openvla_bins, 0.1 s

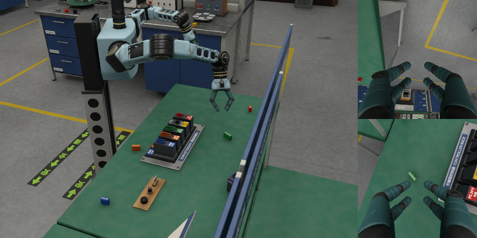R 196 -51 1563, 7 98 16, -100 6 5, 25, tips 19 -21 131, 19 20 131, -19 20 131, -19 -21 131. L 104 -412 2086, 41 79 46, 8 -54 84, 25, tips 19 21 131, 19 -20 131, -19 -21 131, -19 20 131. Base. Camera 939, -1 -84 -54

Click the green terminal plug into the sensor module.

129 131 127 130 148 130 60 128 128 128 128 128 128 128 128 128 128 128 128 128 128 128 128 128 128 59 128 128 128 128 128 128 128 128 128 128 128 128 128 128 128
